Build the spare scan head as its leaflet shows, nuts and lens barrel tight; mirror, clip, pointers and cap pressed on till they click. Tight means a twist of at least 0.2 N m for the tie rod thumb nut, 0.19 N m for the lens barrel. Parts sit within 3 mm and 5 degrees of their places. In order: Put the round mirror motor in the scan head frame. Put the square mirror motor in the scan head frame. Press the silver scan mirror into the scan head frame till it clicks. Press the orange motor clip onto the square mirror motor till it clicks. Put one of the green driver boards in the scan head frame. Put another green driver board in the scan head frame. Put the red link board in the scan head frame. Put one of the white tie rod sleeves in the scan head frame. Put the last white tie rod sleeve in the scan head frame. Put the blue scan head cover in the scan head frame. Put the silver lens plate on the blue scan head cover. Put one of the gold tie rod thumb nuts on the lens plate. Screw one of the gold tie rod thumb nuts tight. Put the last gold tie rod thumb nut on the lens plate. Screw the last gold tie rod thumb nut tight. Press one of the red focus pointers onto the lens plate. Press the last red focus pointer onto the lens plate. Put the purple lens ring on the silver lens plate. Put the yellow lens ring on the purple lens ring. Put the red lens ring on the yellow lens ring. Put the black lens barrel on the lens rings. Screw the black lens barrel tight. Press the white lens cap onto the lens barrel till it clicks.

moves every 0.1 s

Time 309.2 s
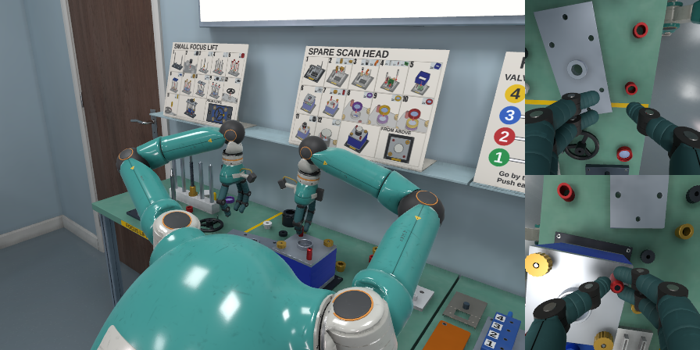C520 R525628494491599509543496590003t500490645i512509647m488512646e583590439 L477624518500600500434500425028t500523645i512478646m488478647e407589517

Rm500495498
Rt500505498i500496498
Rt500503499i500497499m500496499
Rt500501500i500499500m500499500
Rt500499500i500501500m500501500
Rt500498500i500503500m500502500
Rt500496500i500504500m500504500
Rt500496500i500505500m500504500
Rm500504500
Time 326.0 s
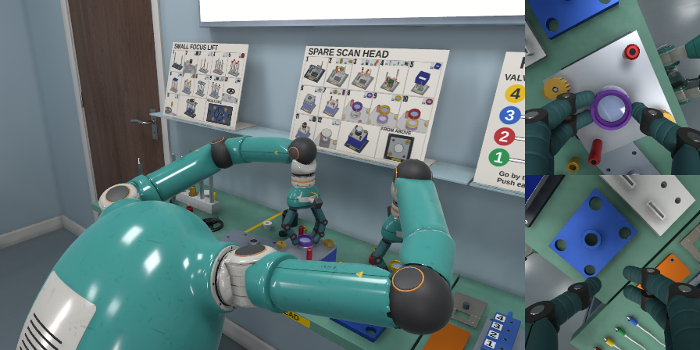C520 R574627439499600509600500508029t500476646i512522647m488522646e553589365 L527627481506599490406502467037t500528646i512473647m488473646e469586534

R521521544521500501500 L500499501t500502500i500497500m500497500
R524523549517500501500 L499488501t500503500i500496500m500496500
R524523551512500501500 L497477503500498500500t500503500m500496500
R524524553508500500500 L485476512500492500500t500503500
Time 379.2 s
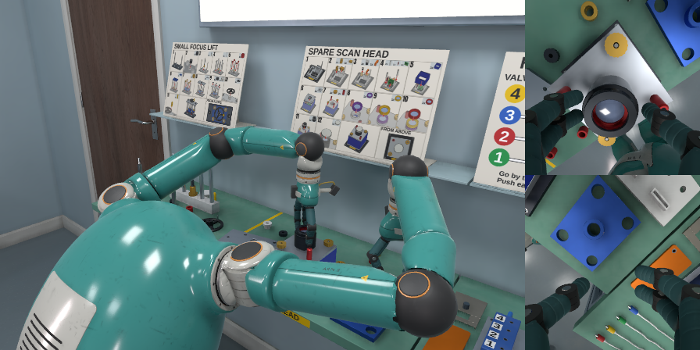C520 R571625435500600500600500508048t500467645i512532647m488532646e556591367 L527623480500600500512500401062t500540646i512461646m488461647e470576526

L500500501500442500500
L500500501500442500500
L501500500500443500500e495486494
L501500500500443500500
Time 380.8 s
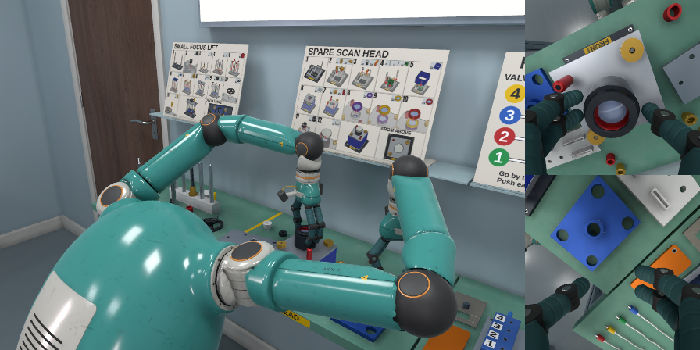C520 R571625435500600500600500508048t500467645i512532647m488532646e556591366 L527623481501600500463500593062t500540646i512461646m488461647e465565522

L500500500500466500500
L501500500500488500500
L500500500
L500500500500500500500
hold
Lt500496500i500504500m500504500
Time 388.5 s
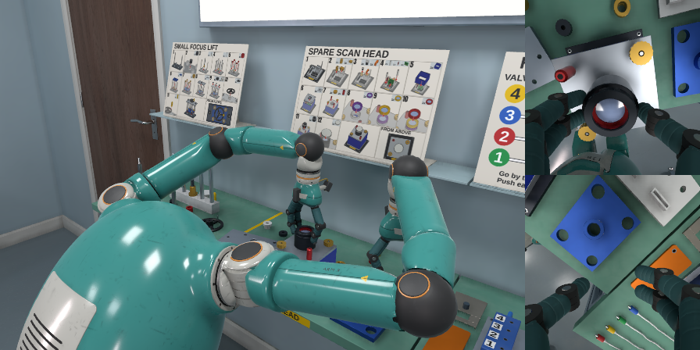C520 R571625435500600500600500509048t500467645i512532647m488532646e556591367 L527623480500600500545499411051t500533645i512465647m488466647e470576526

L500500499500557500500t500485496i500515497m500513497
L500500499500557500500
L500500499500557500500t500485497
L500500499500557500500e503507501
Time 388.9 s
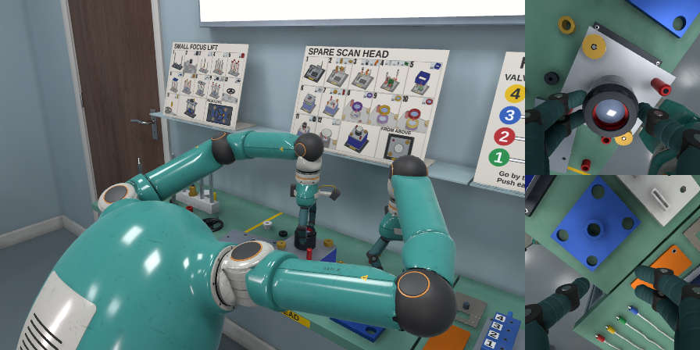C520 R571625435500600500600500509048t500467645i512532647m488532646e556591367 L527623481500600500474500403050t500533645i512466647m488466646e471581527

L501499499500557500500
L501500499500557500500
L501500498499557500500e502505500
L501499498500557500500e499495498
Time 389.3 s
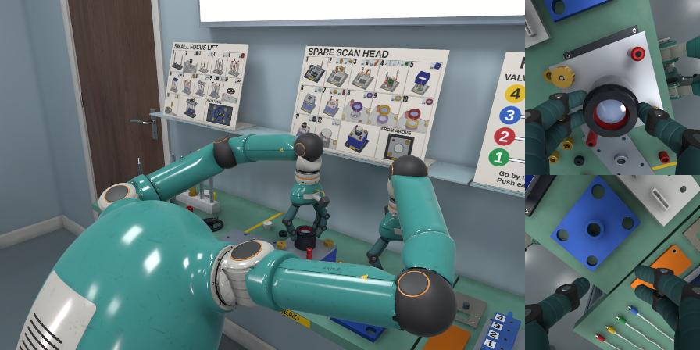C520 R571625435500600499600500509048t500467645i512532647m488532646e556591366 L527623481500600500406500465050t500533645i512466646m488467646e472583528

L500499498500557500500
L500499498500557500500
L500500497500553500500
L500500497500534500500
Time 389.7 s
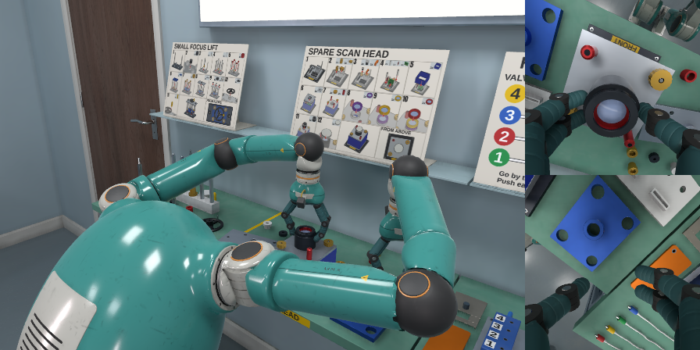C520 R572625435500600500600500508048t500467645i512532647m488532646e556591366 L527623481501600500407500536050t500534645i512467646m488467646e473585528

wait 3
L500500500
hold
hold
L500500499
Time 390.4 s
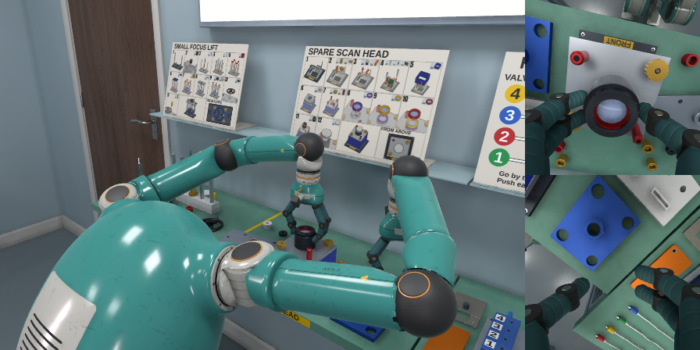C520 R571625435500600500600500508048t500467645i512532647m488532646e556591366 L527624482501600500416500554050t500534645i512467646m488467646e473585528

L500500499500499500500t500490498i500508499m500507499
L499499498500497500500t500498500i500501500m500501500
L499499497500489500500t500501500i500499500m500499500
L499500497499470500500t500502500i500498500m500498500
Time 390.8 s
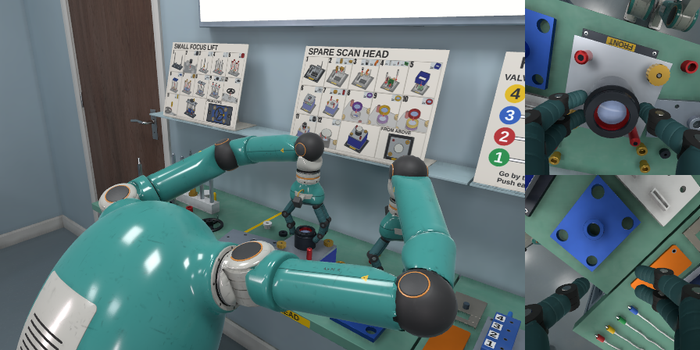C520 R572625435500600500600500508048t500467645i512532647m488532646e556591367 L527623481500600500409500542053t500536646i512466647m488465646e473585527

L500500498500453500500t500503500i500496500m500497500
L500500500500446500500t500504500i500495500m500496500
L500500500500443500500t500504500m500496500
L500500500500442499500i500498500
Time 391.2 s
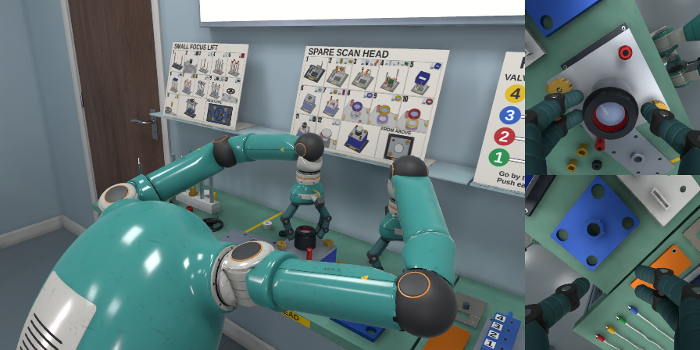C520 R571625435500600500600500508048t500467645i512532647m488532646e556591366 L527623480500600500407500464061t500540646i512461647m488461646e472582527

L500500500500442499500m500499500
L500500500500442500500e495487498
L501500500500442500500
L501499500500443500500
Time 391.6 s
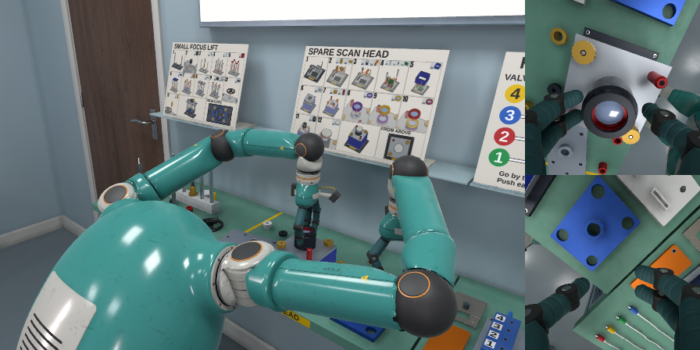C520 R571625435500600500600500508048t500467645i512532647m488532646e556591367 L527623480500600500466500406062t500540646i512461647m488461646e470578526

L500500501500443500500
L500500501500442500500
L501500500500442500500
L501500500500442500500
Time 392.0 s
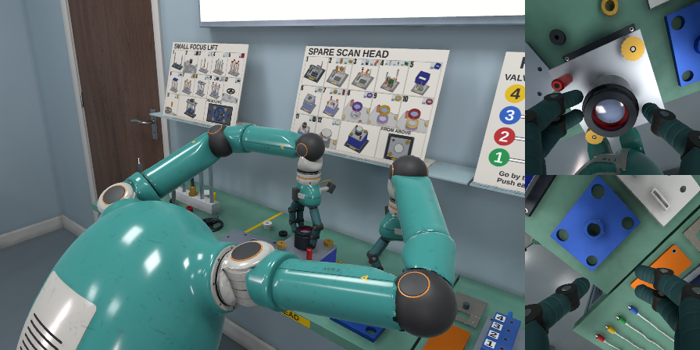C520 R571625435500600500600500508048t500467645i512532647m488532646e556591367 L527623480500600500539500408062t500540646i512461647m488461646e469574525

L501500501500451499500e495488496
L500499501500473499500
L499499500500492500500
hold
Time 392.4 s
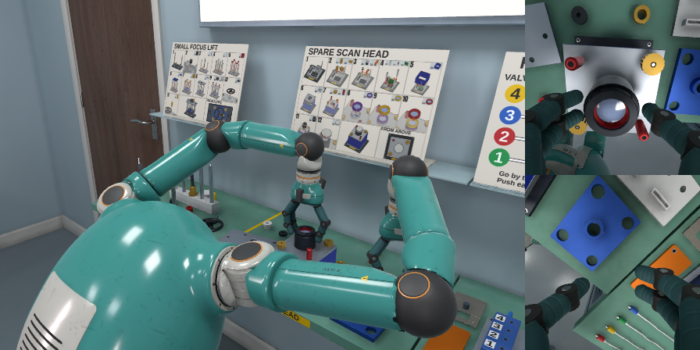C520 R571625435500600500600500508048t500467645i512532647m488532646e556591367 L527623481501600500576499435062t500540646i512461647m488461646e467570524

hold
L501501500500502500500t500495500i500505500m500505500
L500501500500508500500
L500500500500525500500t500495500i500505500m500505500
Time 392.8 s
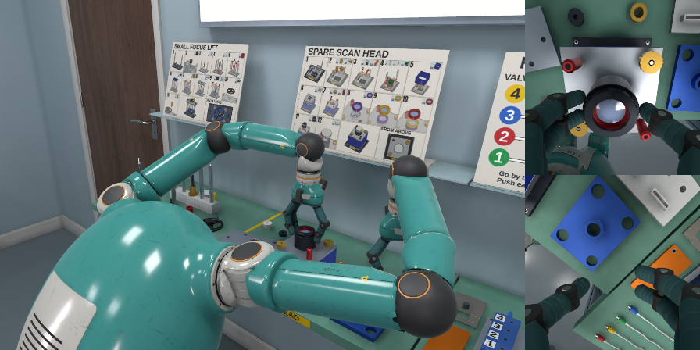C520 R571625435500600500600500508048t500467645i512532647m488532646e556591367 L528623481501600500569499428055t500537646i512464647m488464647e468571524

L500500500500542500500t500495500i500501500m500505500
L500500499500553501500t500498500m500501500
L500501499500556501500t500494499i500505499m500504499
L500500499499557500500t500489497i500511498m500509498e503510504
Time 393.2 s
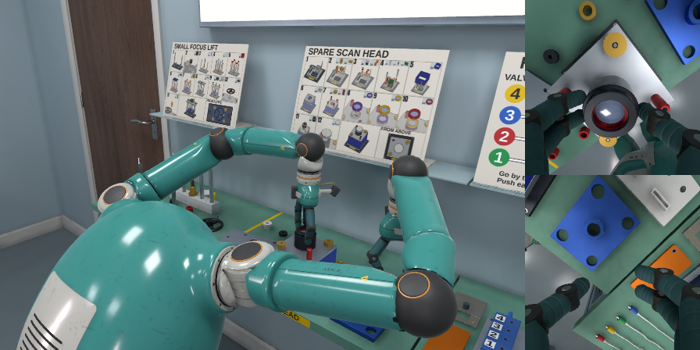C520 R571625435500600500600500508048t500467645i512532647m488532646e556591367 L527624481500600500499500400052t500534646i512465647m488465646e470576526

L500500500499558500500t500485496i500514497m500513497
L499500500500559500500m500513498
L499500500500558500500t500485497i500513498m500513498
L500500499500558500500
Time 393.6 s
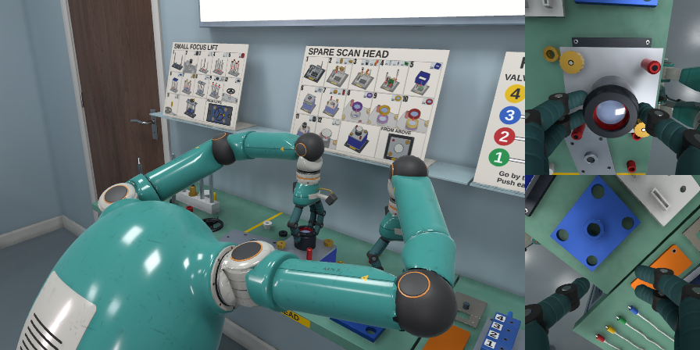C520 R571625435500600500600500509048t500467645i512532647m488532646e556591367 L527623481500600500431500427050t500533645i512466646m488466646e471580527

L500500499500556500500e503506500
L500500501500481500500
hold
hold
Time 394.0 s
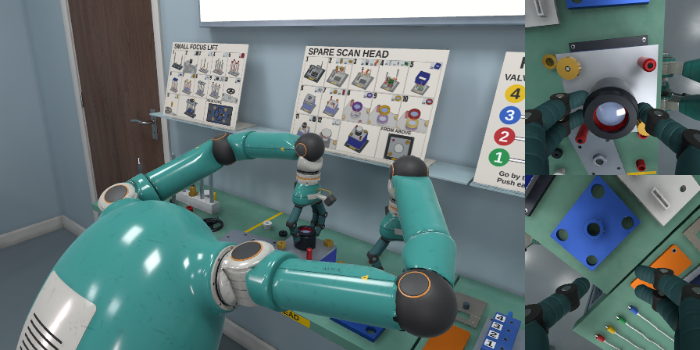C520 R572625435500600500600500508048t500467645i512532647m488532646e556591366 L528623480500600500427500431050t500533645i512467646m488466646e471580527

L499500501
hold
L499500501500501500500
L498500501500505500500
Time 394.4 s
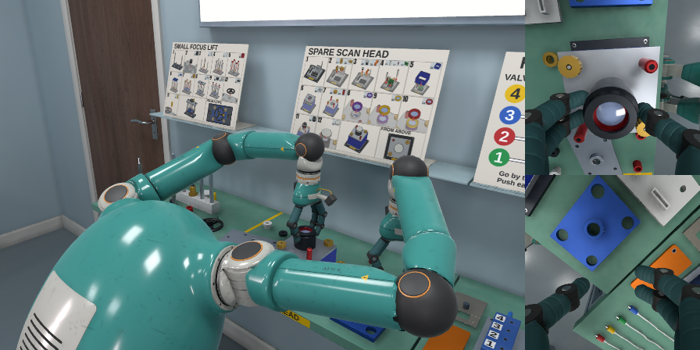C520 R572625435500600500600500508048t500467645i512532647m488532646e556591366 L527623481501600500426500433050t500533645i512467646m488466646e471580527

L497500501500509501500
L497499501500511501500
L498499501500512501500
L498500500500512500500
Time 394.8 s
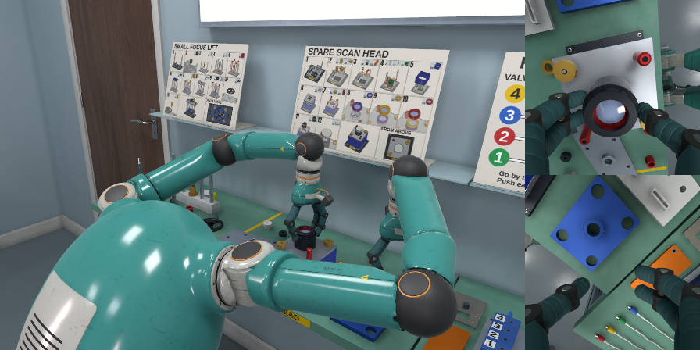C520 R572625435500600500600500508048t500467645i512532647m488532646e556591366 L527623481500600499417500445050t500533645i512466647m488466646e471581527

L498500500500510500500
hold
hold
R492504498503505500500 Lt500488497i500511498m500511498
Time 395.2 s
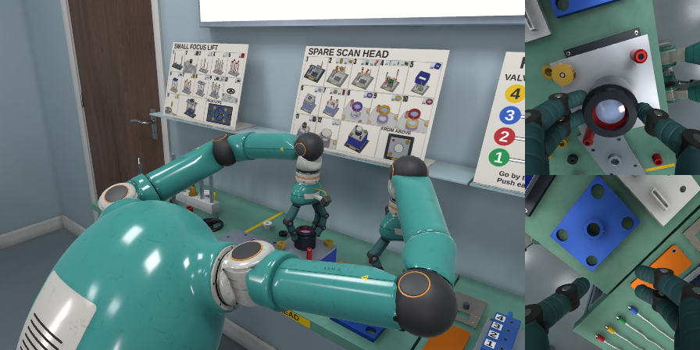C520 R572625435500600500600500508048t500467645i512532647m488532646e556591366 L527623481500600499414500449050t500533645i512466647m488466646e471581528

R484509495506510500500 Lt500496499i500504499m500504499
R479513483503516500500 Lt500501500i500499500m500499500
R479514471499521501500 L499498500t500502500i500498500m500498500
R482514464496523501500e473508473 L499490500t500503500i500498500m500497500
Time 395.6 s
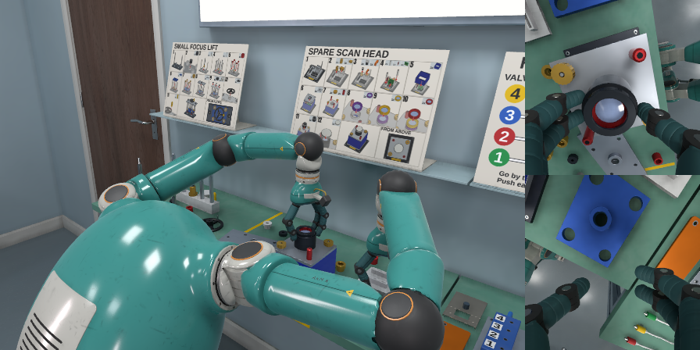C520 R563631426501600502598500481048t500467645i512532647m488532646e547593357 L527623481500600499413499450054t500535645i512463647m488464647e471581528

R483512462495523502500 L499481500t500504500i500497500m500497500
R482506472497518501500 L499478501t500506500i500496500m500496500
R481500483500513500500 L496479505500498500500i500498500m500498500
R487498493501507500500 L486483518500491500500
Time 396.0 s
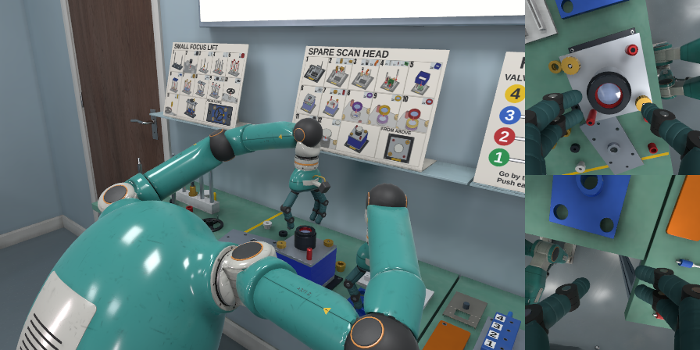C520 R556633416500600499591500459048t500467645i512532647m488532646e536596348 L526615482500600499414500450062t500540645i512460647m488460646e470577526

R495499498 L475488532499484499500t500501500
L466494543497480497500
L461498549495477496500
L459499550494476495500
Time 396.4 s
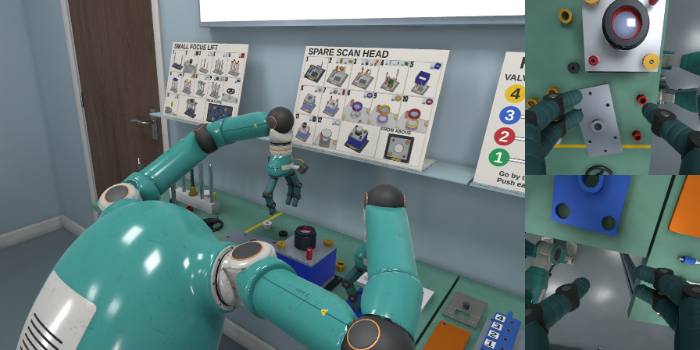C520 R555633416500600500591500458048t500467645i512532647m488532646e535596347 L513611499505600496431500427063t500540645i512460647m488460646e455577545

L459499550495476494500e438506545
L459500550496475494500e433506538
L459501550496475494500e433508530
L460507549498476496500e436510522
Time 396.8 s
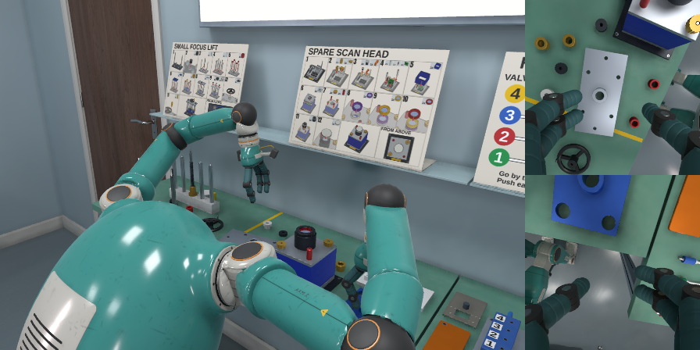C520 R554632416500600500591500458048t500467645i512532647m488532646e535596347 L493612523518598493467500406063t500540645i512460647m488460646e428581562

L462515547500477500500
L467528541501480506500
L474537534501483512500
L482538524501488514500
